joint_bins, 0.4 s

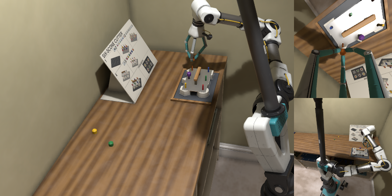R joints 147 64 -94 110 108 -106 3, 608 -358 123, 16 -2 -99, 70 71 10, 17, tips 0 -15 199, 13 7 199, -13 8 199. Torso joints 120. Base. Camera -119 1110 1074, 47 -66 -59, -84 -53 -7

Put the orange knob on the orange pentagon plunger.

128 129 128 129 128 128 128 3 128 128 128 128 128 128 128 128 128 128 128 128 128
